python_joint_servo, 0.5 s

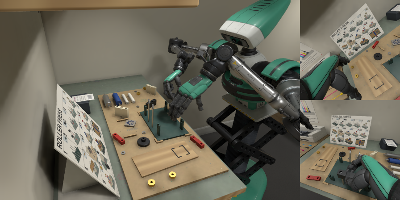R joints 108 59 -87 135 62 -59 100, 463 -27 950, 0 57 -82, 100 -4 -3, 12, tips 15 32 124, 23 58 126, 6 59 125, -10 42 56, -22 42 51. L joints 93 55 -49 108 66 -97 42, 558 237 1040, 0 0 -100, -100 0 0, 96, tips 15 12 123, 21 -106 124, 4 -106 125, -12 -107 122, -28 -104 102. Torso joints 160. Base. Camera 898 767 1415, -31 -82 -47, -94 35 1
right.servo_j([1.887, 1.034, -1.516, 2.362, 1.083, -1.025, 1.745])
right.gripper.move(0.012)
right.move_thumb(0.015, 0.032, 0.124)
right.move_index(0.023, 0.058, 0.126)
right.move_middle(0.006, 0.059, 0.125)
right.move_ring(-0.010, 0.042, 0.056)
right.move_little(-0.022, 0.042, 0.051)
left.servo_j([1.631, 0.967, -0.849, 1.885, 1.159, -1.697, 0.728])
left.gripper.move(0.096)
left.move_thumb(0.015, 0.012, 0.123)
left.move_index(0.021, -0.106, 0.124)
left.move_middle(0.004, -0.106, 0.125)
left.move_ring(-0.012, -0.107, 0.122)
left.move_little(-0.028, -0.104, 0.102)
torso.move(0.160)
base.move(0.000, 0.000, 0.000)

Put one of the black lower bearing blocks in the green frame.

right.servo_j([1.806, 1.038, -1.605, 2.372, 0.908, -0.959, 1.804])
right.gripper.move(0.000)
right.move_thumb(0.018, 0.055, 0.114)
right.move_index(0.021, 0.043, 0.120)
right.move_middle(0.006, 0.048, 0.120)
right.move_ring(-0.011, 0.042, 0.056)
right.move_little(-0.021, 0.042, 0.051)
left.servo_j([1.632, 0.967, -0.849, 1.885, 1.160, -1.698, 0.728])
